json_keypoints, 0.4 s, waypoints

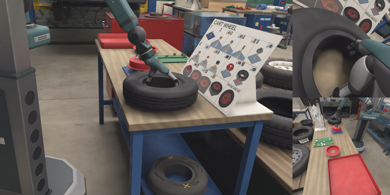R 87 -635 851, 0 8 -100, 1 -100 -8, 96, tips 6 -9 120, 20 127 108, 4 122 113. Base. Camera -991 -847 1261, 90 22 -39, 25 -97 5
{"arm": {"points": [86.2, -644.4, 970.6, 86.1, -577.1, 855.6, 87.3, -692.7, 846.4], "thumb": [6.0, -9.4, 120.3], "index": [19.6, 126.8, 108.3], "middle": [3.6, 122.2, 113.5]}, "base": [0.0, 0.0, 0.000]}

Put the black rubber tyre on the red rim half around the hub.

{"arm": {"points": [128.5, -623.3, 1054.8, 123.1, -558.2, 938.6, 133.1, -673.5, 931.4], "thumb": [24.2, -58.0, 76.9], "index": [23.5, 144.4, 95.0], "middle": [2.4, 156.6, 84.9]}, "base": [-0.1, 0.0, 0.000]}
